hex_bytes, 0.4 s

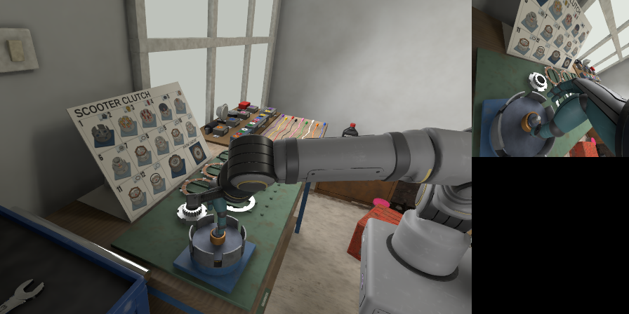R -12 348 416, -3 100 3, -27 -4 96, 59, tips 12 4 105, 20 76 106, 6 75 105. Base. Camera 1279, 3 45 89, 100 -7 0

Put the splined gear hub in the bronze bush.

8DBBD291E8447E46E0399800800800800800800800800800800800800
